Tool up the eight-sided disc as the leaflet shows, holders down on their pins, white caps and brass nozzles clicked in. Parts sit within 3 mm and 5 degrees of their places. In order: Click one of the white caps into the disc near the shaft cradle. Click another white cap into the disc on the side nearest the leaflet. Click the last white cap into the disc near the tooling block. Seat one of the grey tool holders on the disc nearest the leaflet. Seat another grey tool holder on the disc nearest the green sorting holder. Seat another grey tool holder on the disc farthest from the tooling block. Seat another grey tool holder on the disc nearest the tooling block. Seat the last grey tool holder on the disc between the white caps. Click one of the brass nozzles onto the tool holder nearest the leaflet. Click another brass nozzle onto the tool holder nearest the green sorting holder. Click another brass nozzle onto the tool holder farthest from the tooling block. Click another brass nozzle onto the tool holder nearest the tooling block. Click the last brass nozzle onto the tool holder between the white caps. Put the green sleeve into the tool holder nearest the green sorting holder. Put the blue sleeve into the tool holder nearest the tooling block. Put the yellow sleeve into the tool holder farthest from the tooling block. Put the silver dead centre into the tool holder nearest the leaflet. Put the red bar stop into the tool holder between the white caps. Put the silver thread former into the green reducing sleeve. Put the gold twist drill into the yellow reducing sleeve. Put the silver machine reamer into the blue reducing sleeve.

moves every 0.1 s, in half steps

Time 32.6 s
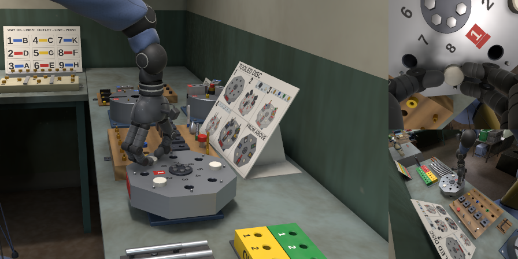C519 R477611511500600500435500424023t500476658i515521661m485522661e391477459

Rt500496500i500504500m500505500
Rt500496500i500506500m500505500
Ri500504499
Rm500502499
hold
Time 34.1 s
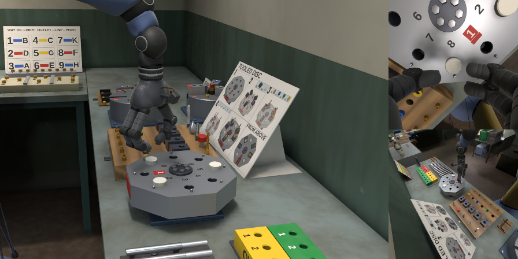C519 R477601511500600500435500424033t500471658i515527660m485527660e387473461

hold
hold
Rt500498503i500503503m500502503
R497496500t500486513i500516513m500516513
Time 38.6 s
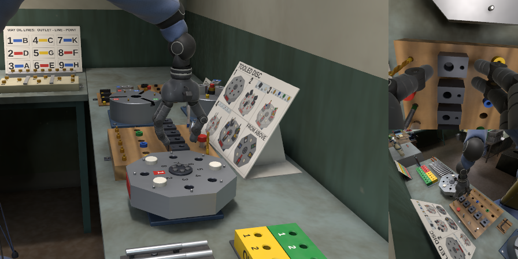C519 R494611552499600500403499475062t500457677i515541678m485541678e422482480

R497534500
R497522500
R497512500
R496504501
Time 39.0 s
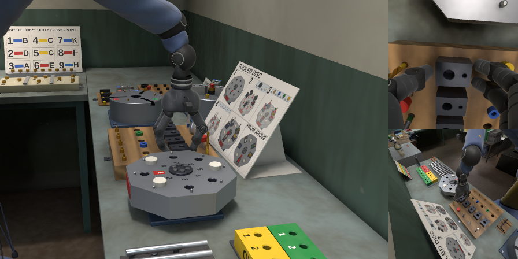C519 R494617552499600500403499475062t500457677i515541678m485541678e424485480

hold
hold
hold
Rt500505500i500495500m500495500
hold
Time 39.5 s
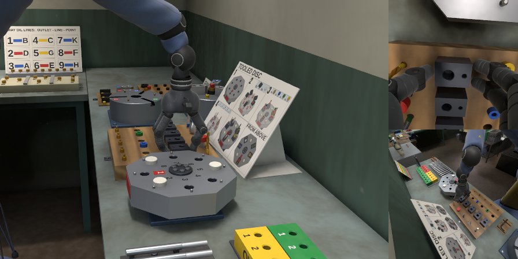C519 R494617552500600500403500475058t500459677i515540678m485540678e424485480

Rt500505500i500495500m500495500
Rt500505500i500495500m500495500
Rt500501500i500495500m500495500
Ri500499500m500499500
Rt500514496i500490497m500490497
R499498501t500529490i500480494m500480494
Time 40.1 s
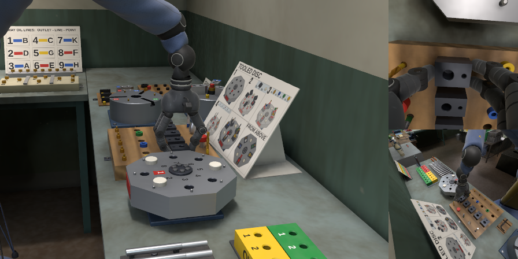C519 R494617552500600500403500475051t500462677i515535678m485535678e424485480

Rt500539484i500471490m500471490
Rt500537485i500472491m500472491
R497488500t500537485i500471491m500471491
R497472500
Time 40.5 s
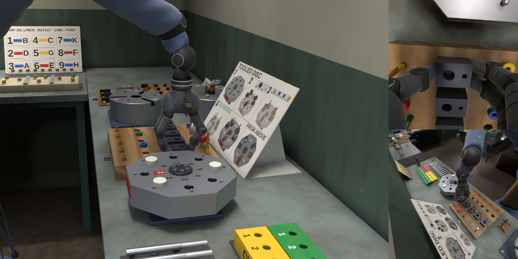C519 R494617552499600500403499475047t500465676i515534677m485534677e424485480

R497450500
R497434500
R499420499500506497500
R503410492500520500500
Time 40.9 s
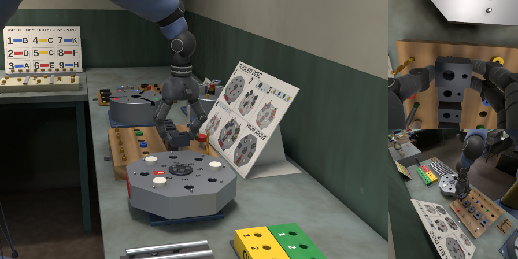C519 R494606552500600500403500477047t500465676i515534678m485534678e419479479

R508414482500538500500
R512434475500556500500
R514452468499568501500
R515464466499574501500
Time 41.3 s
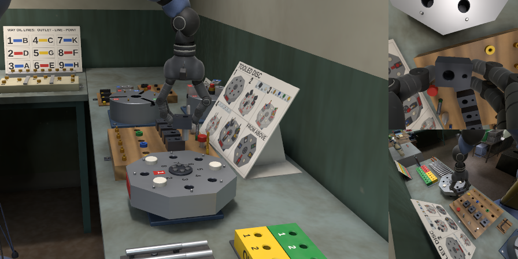C519 R496592547500600501401500515047t500465676i515534677m485534678e414477477

R514472468497574500500
R511478468499572499500e494498497
R511482468499572499500e491484505
R512482466500572500500e497496500
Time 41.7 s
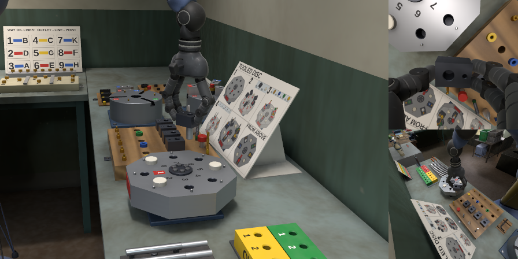C519 R500588539500600500423500564047t500465676i515534678m485534677e412476475

R512486466499572501500e504510493
R512490466499572501500e498496504
R514492468499572499500e498494504
R514490468499572499500e503510492
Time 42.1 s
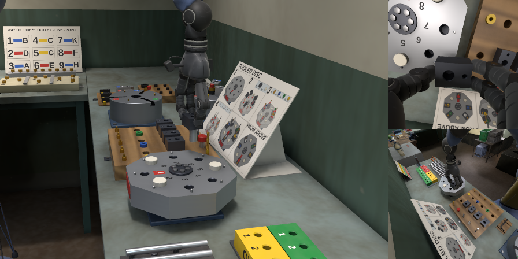C519 R503587532500600500467500594047t500465676i515534677m485534677e411476475

R512492466499572499500e504508496
R512498466499572499500e501498504
R511500468499572499500e506508497
R512500469500570500500e510520490
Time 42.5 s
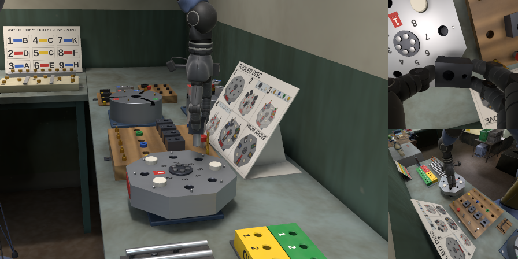C519 R507588525500600500521500598047t500465676i515534677m485534678e410477473

R509508472500558500500e508506500
R505516482500540500500e508498509
R500510492499520499500e510504505
R499502499499508499500e508508500
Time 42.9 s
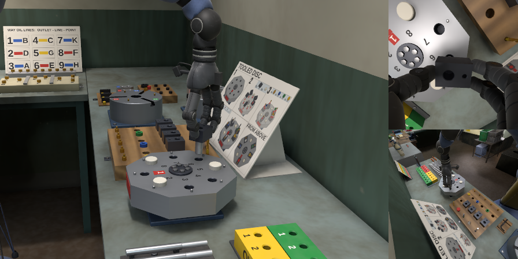C519 R509592520500600500550500587047t500465676i515534678m485534678e411477473

Re507506502
R496492501
hold
hold
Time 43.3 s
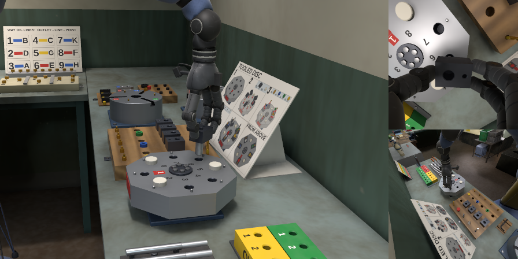C519 R509592520500600500551500586047t500465676i515534677m485534678e411478473

R497500500
R499508499
R499508499
R497504500
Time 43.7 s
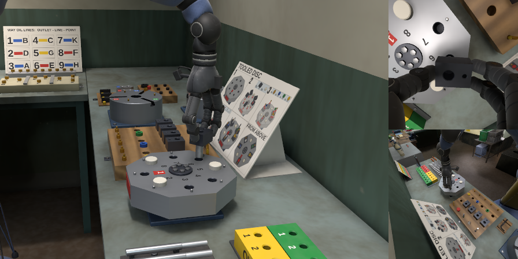C519 R509594520500600500551500586047t500465676i515534678m485534678e412479473

R496502501
R496506501
R497512500
R497516500
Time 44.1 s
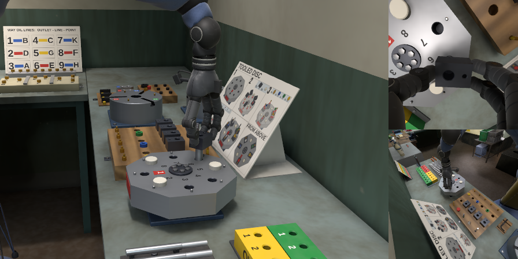C519 R509597520500600500551500586047t500465676i515534677m485534678e413481472

R497518500
R496518501
R496514501
R497510500
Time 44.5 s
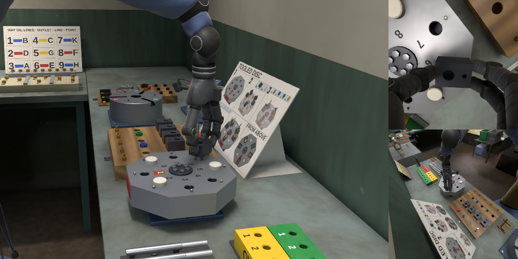C519 R509602520500600500551500586047t500465676i515534678m485534678e414483471

R497506500
R497504500
R497504500
R497502500
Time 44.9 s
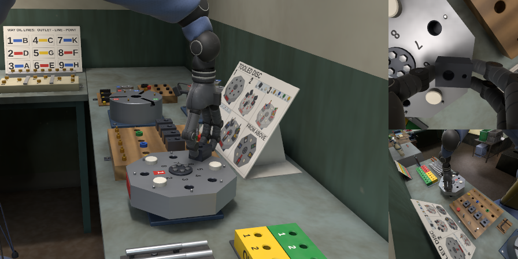C519 R509605520500600500551500586047t500465676i515534677m485534678e415485470

R497500500
hold
hold
R499496501t500519495i500485497m500485497
Rt500501500i500499500m500499500
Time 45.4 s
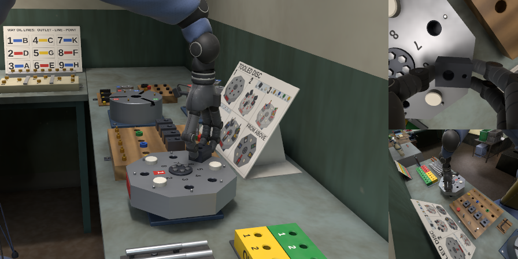C519 R509605520500600500551500586048t500464676i515534678m485534678e415485470

R499494501t500499500i500501500m500501500
R497490500t500498500i500503500m500503500
R496478501500502500500t500498500i500504500m500504500e500490508
R494462508500504500500t500496500i500505500m500505500
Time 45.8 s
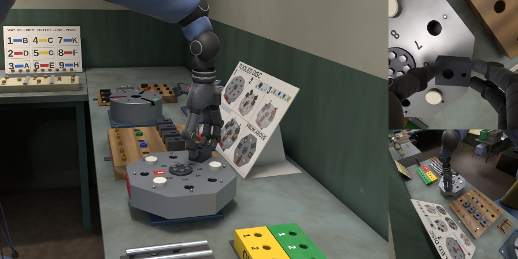C519 R509604520500600500551500586054t500461676i515537678m485537678e415484470

R485454531500514500500t500495500
R476456553500526500500t500497500
R473470567500532500500
R470484573500534500500
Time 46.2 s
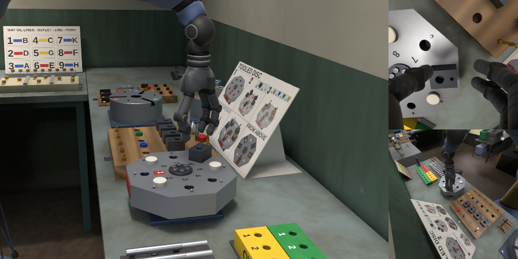C519 R505595530501600500565500576061t500457676i515541678m485541678e414481473

R470496573501534501500
R470502573501534501500
R470508573501534501500
R468514574501534501500e529512516
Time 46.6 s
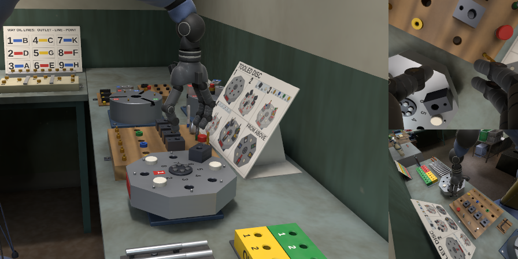C519 R499596546500600499582500557061t500457676i515541678m485541678e418483475

R468520574500534500500
R470528573501536499500
R471544568503534500500
R473558561503530500500
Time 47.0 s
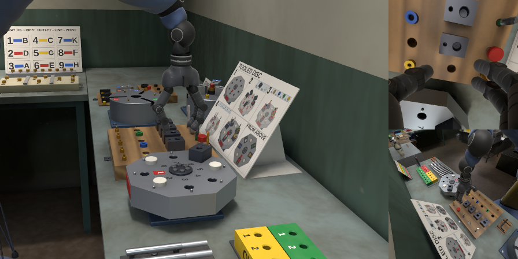C519 R493604561500600499594500535061t500457676i515541678m485541678e426485480

R480560540501520501500
R488554519503510500500
R496538507
R496524501501500499500
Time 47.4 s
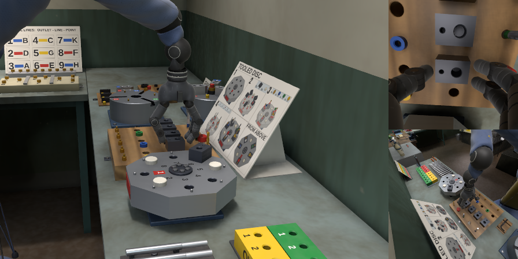C519 R491616567500600500597500525061t500457676i515541678m485541678e432491482

R496510501
hold
hold
hold
Rt500505500i500495500m500495500
